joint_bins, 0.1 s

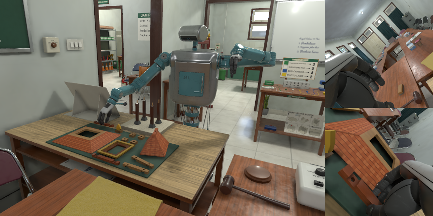R joints 39 35 -14 61 23 -49 6, 616 -496 46, 7 -18 -98, 98 -17 11, 16, tips 15 32 124, 21 63 125, 4 63 125. L joints 119 72 -94 125 48 -62 65, 547 296 427, 50 0 -86, -86 0 -50, 34, tips 15 -22 125, 21 -71 126, 4 -71 125. Torso joints 305. Base. Camera 1822 288 592, -91 -28 -30, -30 95 2

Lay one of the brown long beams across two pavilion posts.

128 128 128 128 128 128 128 32 128 128 128 128 128 128 128 128 128 128 128 128 128 128 128 128 90 128 128 128 128 128 128 128 128 128 128 128 128 128
